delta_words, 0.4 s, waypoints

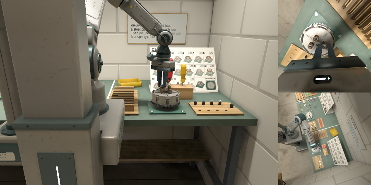R 115 260 931, 0 100 1, -73 0 69, 19. Base. Camera 1155, 0 31 95, 100 -1 0

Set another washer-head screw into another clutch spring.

R down 3 tipaway 0 open 15 B500500500
